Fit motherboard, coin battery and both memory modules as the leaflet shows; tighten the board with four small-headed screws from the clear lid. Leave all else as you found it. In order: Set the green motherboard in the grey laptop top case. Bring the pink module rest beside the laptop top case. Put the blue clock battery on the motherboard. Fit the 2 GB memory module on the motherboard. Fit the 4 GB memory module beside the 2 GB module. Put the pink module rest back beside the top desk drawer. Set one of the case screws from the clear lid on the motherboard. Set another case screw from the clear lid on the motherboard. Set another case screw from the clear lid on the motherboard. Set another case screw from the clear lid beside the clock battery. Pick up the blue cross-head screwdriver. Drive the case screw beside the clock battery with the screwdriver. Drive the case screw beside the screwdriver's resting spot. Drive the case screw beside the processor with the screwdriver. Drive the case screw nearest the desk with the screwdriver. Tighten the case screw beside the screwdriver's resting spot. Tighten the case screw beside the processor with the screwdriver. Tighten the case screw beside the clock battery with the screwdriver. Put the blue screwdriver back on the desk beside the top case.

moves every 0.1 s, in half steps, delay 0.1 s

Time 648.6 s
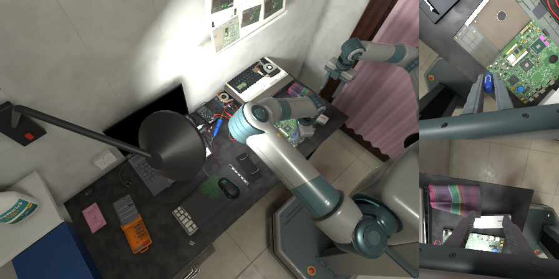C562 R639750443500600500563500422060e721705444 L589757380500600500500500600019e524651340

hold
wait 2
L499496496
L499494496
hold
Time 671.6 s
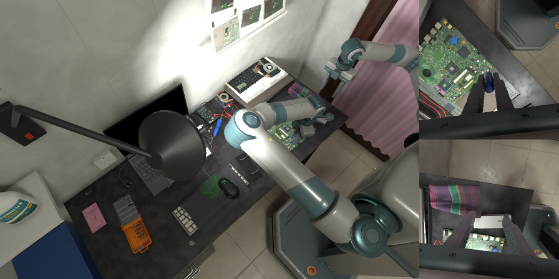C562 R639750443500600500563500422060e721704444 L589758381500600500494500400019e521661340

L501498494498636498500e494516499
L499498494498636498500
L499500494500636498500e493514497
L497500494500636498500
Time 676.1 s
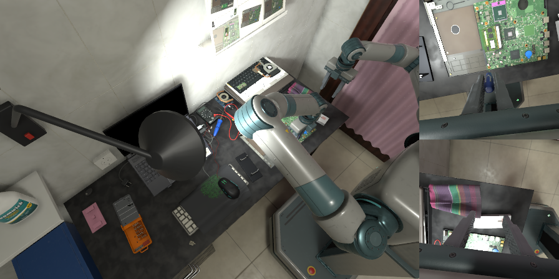C562 R640750443500600500563500422060e721704444 L589755381500600500575500566019e528643340

L501498496500368500500
L499498496500402500500
L499498496500448500500
L499498496
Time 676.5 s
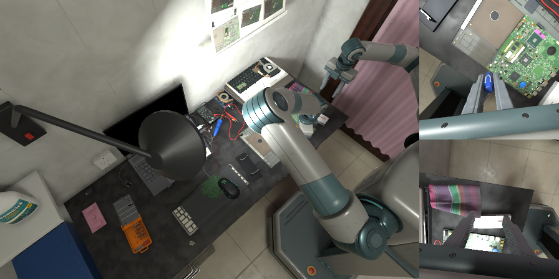C562 R640750443500600500563500422060e721704444 L589755380499600500506500600019e533637340

hold
hold
L502502498
L502508500502500500500
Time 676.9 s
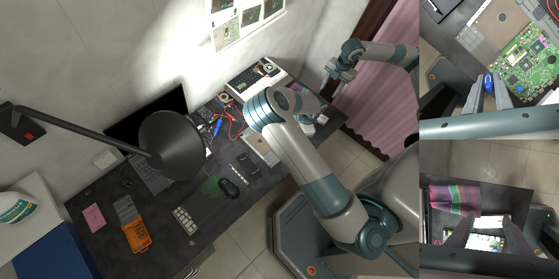C562 R639750443500600500563500422060e721704444 L589755380500600500499500600019e534636340

L500512498
L500510498
L499506496
hold
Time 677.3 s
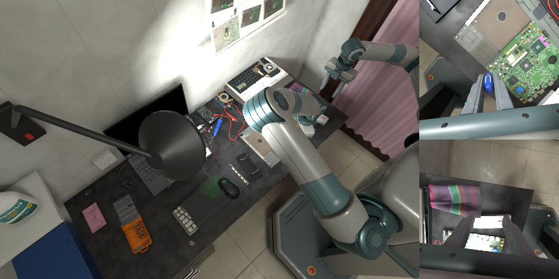C562 R639750443500600500563500422060e721704444 L589757380500600501498499600019e534637341

hold
L500498498
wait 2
L500500498
L500502498
hold
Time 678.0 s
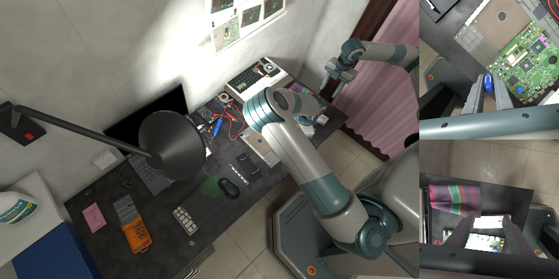C562 R640750443500600500563500422060e721704444 L589757380500600501498499600019e534638341

L499502496
hold
hold
hold
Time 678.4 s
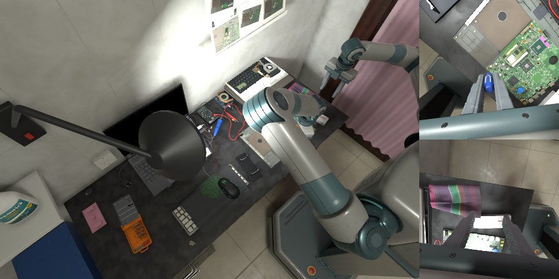C562 R640750443500600500563500422060e721704444 L589757380500600501498499600019e534638341

L500500498500532500500
L502502498500564500500e486522502
L502502498500588500500
L502502498498594500500
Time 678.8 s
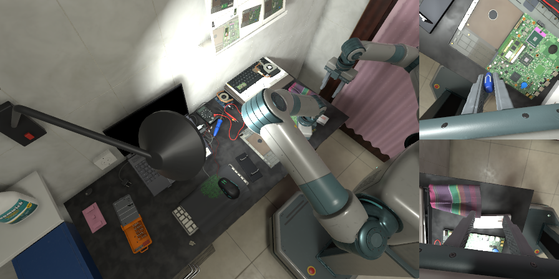C562 R640750443500600500563500422060e721704444 L589757380500600501522499598019e533639341

L502502498498596498500e482530501
L500502498498596498500
L502502498500596498500
L501502496500596500500
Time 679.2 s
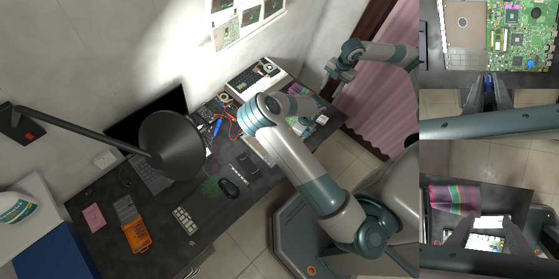C562 R640750443500600500563500422060e721705444 L589757381500600501573500569019e530643341

L501502496500596500500e486526502
L501502496498596498500
L501502496498594498500
L501502496498590500500
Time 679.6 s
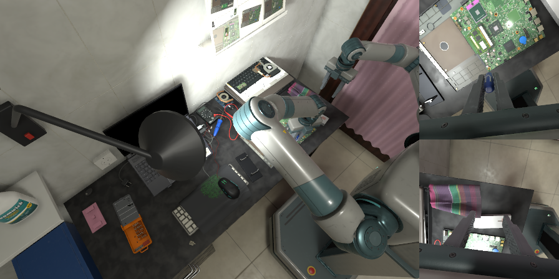C562 R640750443500600500563500422060e721704444 L589757381500600501599500516019e527647341

L501502496498562500500e494516503
L501502496498532500500
hold
hold
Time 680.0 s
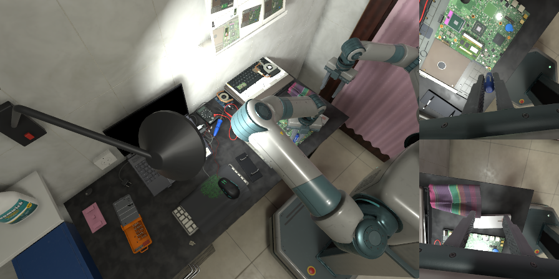C562 R640750443500600500563500422060e721705444 L590757381500600500598500482019e526650341

hold
L501502494500532498500
L501502492500566498500
L501502492500590500500e490518500
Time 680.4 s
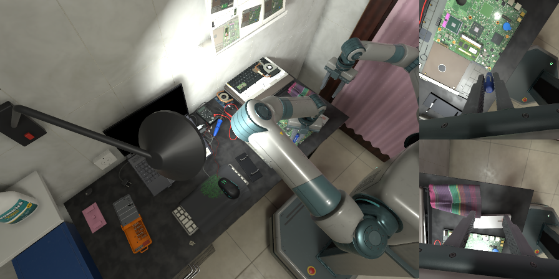C562 R640750443500600500563500422060e721705444 L590757381500600501596500471019e526650341

L501502494498594500500e494518503
L501502494498596500500
L501502494498596500500
L501502494498596500500
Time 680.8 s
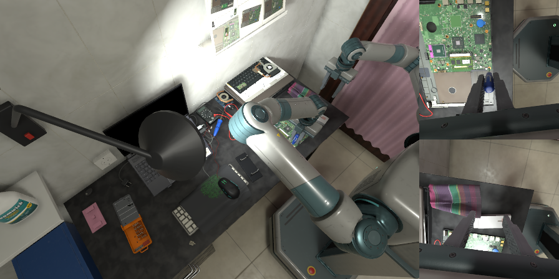C562 R640750443500600500563500422060e721705444 L590758380500600500564500423019e524653340

L501498496498594500500e494516503
L501498496500594500500
L501498496500594500500
L499500494500594500500e496512501
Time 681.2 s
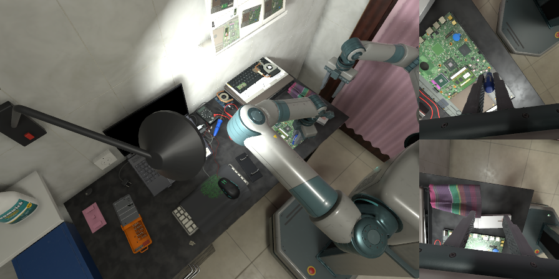C562 R640750443500600500563500422060e721704444 L590758380500600500510500400019e523656341

L499500496500588500500
L499498496500562500500
hold
hold
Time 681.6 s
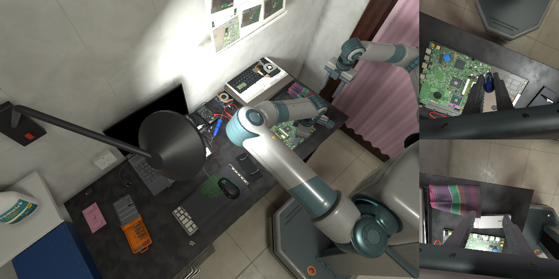C562 R640750443500600500563500422060e721704444 L590758380500600500463500407019e522658341

hold
hold
L500500498500534500500
L500502498500566500500
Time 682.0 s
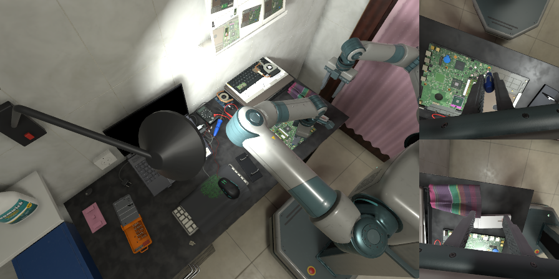C562 R640750443500600500563500422060e721704444 L590758380500600500460500408019e522658341

L497502496500588500500
L497502496500594500500e496514501
L497502496500594500500
L498502498500594500500
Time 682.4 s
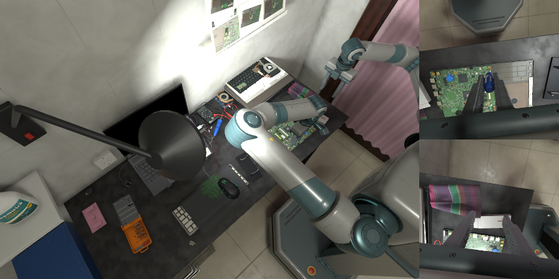C562 R640750443500600500563500422060e721704444 L590758380500600500419499441019e521660340

L498502498500594500500e496514501
L498502498500596500500
L498502498500596500500
L498502498500596500500e494514499
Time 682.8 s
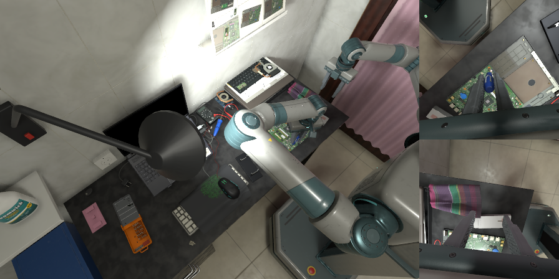C562 R640750443500600500563500422060e721704444 L589758380499600499400499496019e520662340

L498502498502594498500
L498502498502590498500e495510497
L500502498502562500500
hold
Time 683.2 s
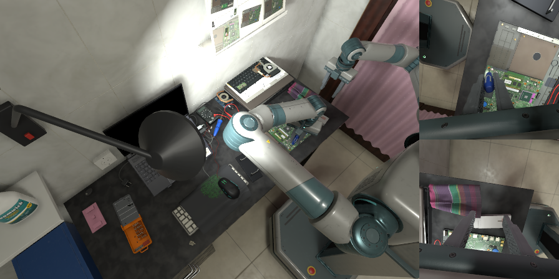C562 R639750443500600500563500422060e721704444 L589758380500600500414500551019e519664340

L500502498500508500500
L500502498
hold
L500502498502492500500
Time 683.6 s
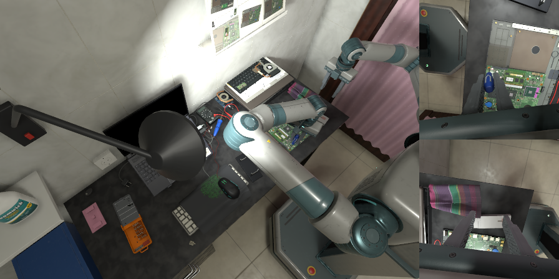C562 R640750443500600500563500422060e721705444 L589758380499600500418500557019e520663340

L502500498502454500500
L502498498500408500500
L502498498500376500500e507488503
L502498498500366500500
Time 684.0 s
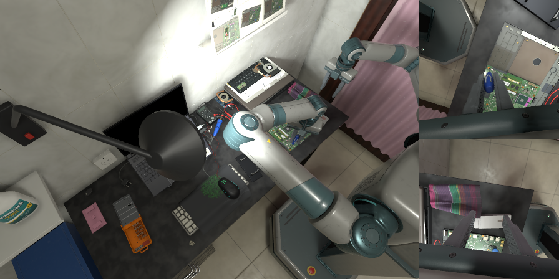C562 R640750443500600500563500422060e721705444 L589758380499600499403500525019e520663340

L502498498502366502500
L502498498502366502500e507488503
L502498498500366502500
L502498498500364500500e509484503
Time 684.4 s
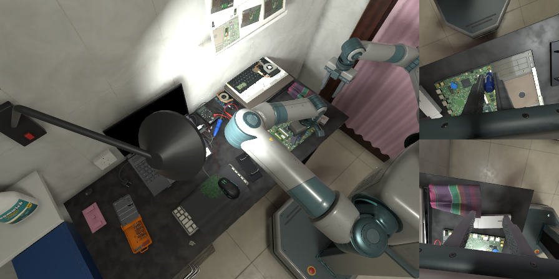C562 R640750443500600500563500422060e721704444 L590758380500600500417499445019e521661340

L502498500500364500500
L500498500500366500500e511482502
L500498500500366502500
L500498500500364500500
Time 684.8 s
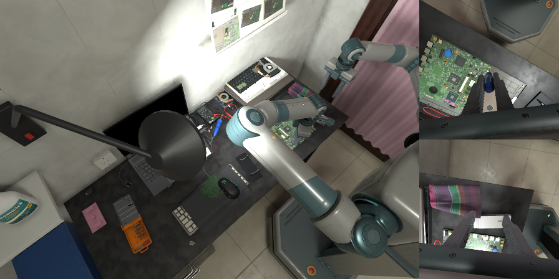C562 R640750443500600500563500422060e721704444 L590758380500600499486499401019e522658341

L500498498500364502500e506484501
L498498498500364500500e510478500
L498498498500366500500
L498498498500366500500
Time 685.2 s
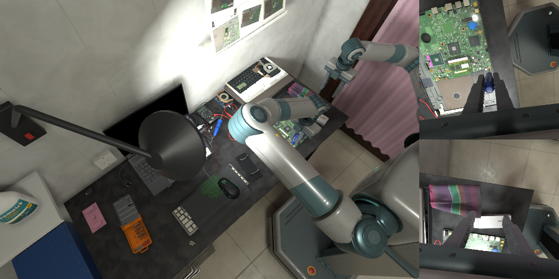C562 R639750443500600500563500422060e721704444 L590758380500600500565499424019e524654341

L498500498500364500500e513480502
L498500498500364500500
L499498496500364500500
L499498496500366502500e517476503
